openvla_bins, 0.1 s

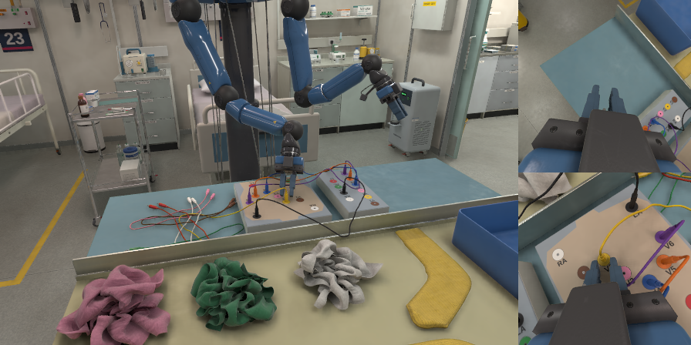R 93 69 1172, -11 97 -23, -98 -6 21, 21. L 535 -215 1305, 51 86 1, -60 36 -72, 21. Base. Camera 630, -3 -91 -42

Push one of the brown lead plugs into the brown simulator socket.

128 119 126 128 128 128 57 128 128 128 128 128 128 57 128 128 128
